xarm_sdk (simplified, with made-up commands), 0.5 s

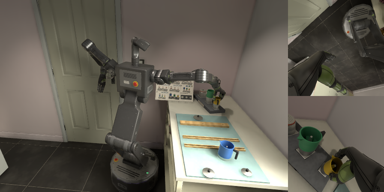R 364 -664 125, 1 1 -100, 74 -67 0, 48, tips 15 16 124, 24 79 125, 6 79 125, -10 41 57, -21 40 52. L 25 379 162, -88 -37 -30, -21 -25 94, 96, tips 15 12 123, 21 -106 124, 4 -106 125, -13 -107 122, -28 -104 102. Base. Camera -1175 -651 785, 82 39 -42, 44 -90 2
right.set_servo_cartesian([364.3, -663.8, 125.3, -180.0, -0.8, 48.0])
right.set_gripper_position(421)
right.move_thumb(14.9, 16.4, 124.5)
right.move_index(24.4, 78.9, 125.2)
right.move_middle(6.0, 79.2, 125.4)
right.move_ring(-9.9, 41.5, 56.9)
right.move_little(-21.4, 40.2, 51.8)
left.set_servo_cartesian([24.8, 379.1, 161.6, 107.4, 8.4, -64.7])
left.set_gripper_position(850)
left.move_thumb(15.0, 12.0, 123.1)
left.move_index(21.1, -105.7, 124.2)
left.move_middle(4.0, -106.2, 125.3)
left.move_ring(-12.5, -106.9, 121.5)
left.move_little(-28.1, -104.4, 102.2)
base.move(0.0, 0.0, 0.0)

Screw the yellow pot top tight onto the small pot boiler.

right.set_servo_cartesian([364.2, -663.4, 123.8, -179.3, -0.4, -2.0])
right.set_gripper_position(281)
right.move_thumb(16.9, 39.6, 119.2)
right.move_index(22.3, 65.6, 123.1)
right.move_middle(5.9, 66.6, 122.0)
right.move_ring(-9.9, 43.5, 55.9)
right.move_little(-21.6, 41.6, 51.5)
left.set_servo_cartesian([24.5, 378.9, 161.7, 107.4, 8.4, -64.7])
base.move(0.1, 0.1, 0.0)
